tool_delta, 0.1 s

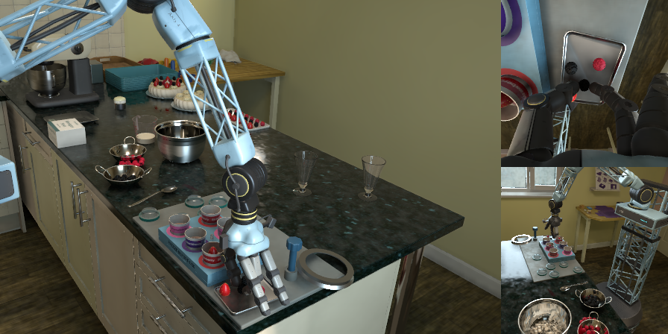R 18 729 943, 2 100 -4, 63 -5 -77, 17, tips 0 -21 176, 30 120 162, 0 19 178, -30 122 160. Camera 782, 2 41 91, 100 -5 0

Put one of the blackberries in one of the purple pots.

R500493467500500501485t500502499i500502498m500497499r500498502
